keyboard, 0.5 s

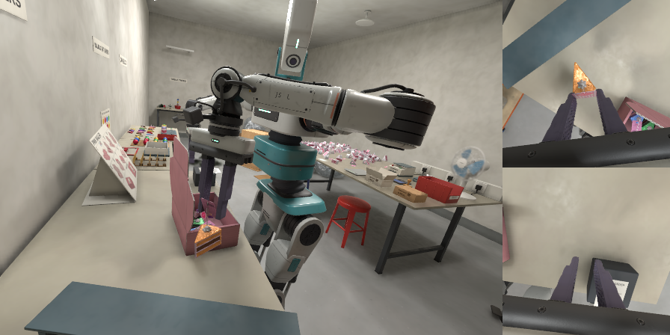R -260 336 1106, 0 100 0, -36 0 93, 29. L -54 242 448, -5 100 -8, -88 0 47, 37. Base. Camera 1236, 4 29 96, 99 -13 0

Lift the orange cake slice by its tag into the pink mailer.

L> d43 f26 w126 e20 x1
